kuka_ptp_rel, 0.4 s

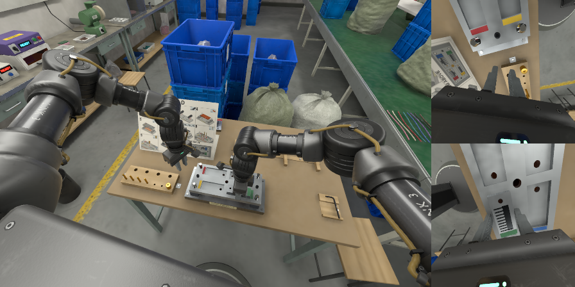R joints 80 -7 -113 79 -67 -5 82, 458 24 96, -1 -1 -100, 100 8 -1, 48. L joints 93 35 -124 105 -58 -6 -136, 479 280 141, 0 0 -100, -92 39 0, 24. Torso joints 867. Base. Camera 125 23 760, 63 19 -75, 29 -96 0

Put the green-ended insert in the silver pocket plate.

R: PTP_REL {A1 0.51, A2 0.17, A3 0.43, A4 0.83, A5 -0.49, A6 0.10, A7 0.57}
R: GRIP(47.7)
L: PTP_REL {A1 0.03, A2 0.01, A3 0.01, A4 0.09, A5 -0.03, A6 -0.03, A7 0.07}
